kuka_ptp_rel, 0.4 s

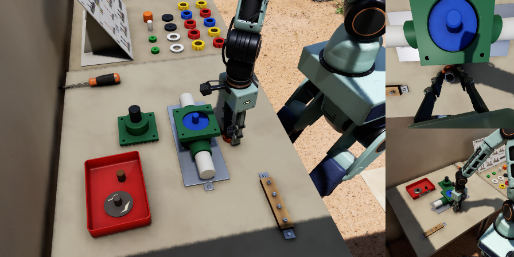R joints 39 35 43 134 -53 30 47, 373 -5 28, 0 0 -100, 0 -100 0, 42. Torso joints 346. Base. Camera 726 516 717, -27 -62 -74, -92 40 1

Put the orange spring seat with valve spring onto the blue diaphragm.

GRIP(30.2)
